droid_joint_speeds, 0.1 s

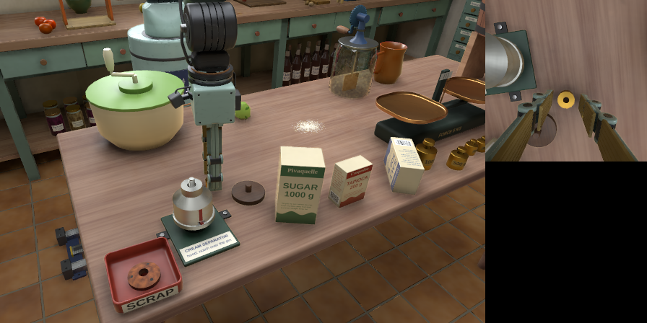R joints 12 46 104 -1 30 -84, 783 -159 37, -1 -1 -100, -96 28 1, 55. Torso joints 149. Camera 1420 -435 555, -72 40 -57, 48 88 2

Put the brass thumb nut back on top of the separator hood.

[0.00, 0.03, 0.01, 0.00, -0.05, 0.00, 0.69, 0.000]
